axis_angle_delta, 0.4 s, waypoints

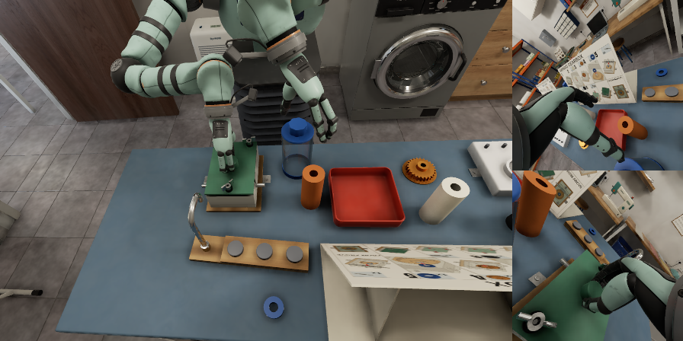R 531 -114 91, 0 0 -100, 100 -3 0, 25, tips 13 19 105, 18 57 105, 3 56 105. L 578 51 253, 0 0 -100, -73 -68 0, 81, tips 13 10 103, 18 -89 104, 3 -90 105. Base. Camera 940 7 601, -59 -9 -80, -2 99 -10

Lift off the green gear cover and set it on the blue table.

right position: -0.1 -0.1 0.6; rotation: 0.78 -0.63 0.00 0.7; gripper: 1.0; thumb: 0.1 1.3 -0.3; index: -0.1 -0.7 -0.1; middle: 0.0 -0.4 -0.1
left position: 0.0 0.0 0.0
base: 0.0 0.0 0.0
